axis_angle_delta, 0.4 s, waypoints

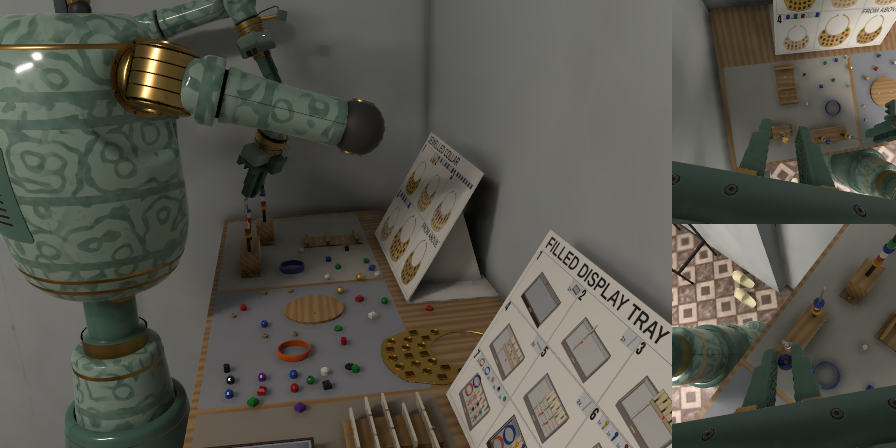R 350 -18 202, -8 49 -87, 99 16 0, 16. L 557 124 408, 19 -34 -92, -86 -50 0, 26. Base. Camera -505 -1140 591, 67 67 -32, 70 -71 -4

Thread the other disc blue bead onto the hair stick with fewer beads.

right position: -0.3 1.9 -0.2; rotation: 0.01 -0.99 -0.17 0.2; gripper: 1.3
left position: 0.0 0.0 0.0
base: 0.0 0.0 0.0
